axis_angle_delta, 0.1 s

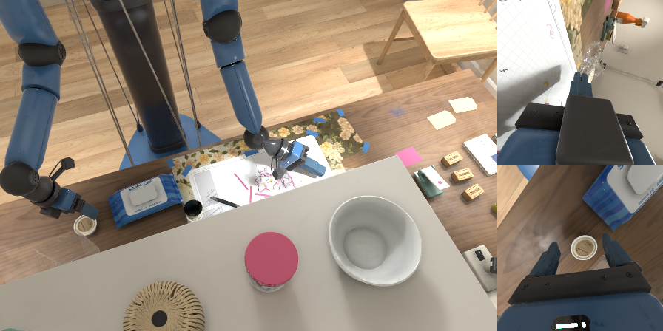R 392 -279 66, 2 21 -98, 56 81 19, 80. L 487 410 39, 57 73 -37, 23 29 93, 1. Camera 890 5 1016, -44 18 -88, 34 94 2

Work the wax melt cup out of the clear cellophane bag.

right position: 0.7 -0.2 0.4; rotation: -0.29 -0.12 0.95 16.9
left position: 0.0 -0.5 -0.9; rotation: -0.80 0.54 -0.26 0.2; gripper: 0.0
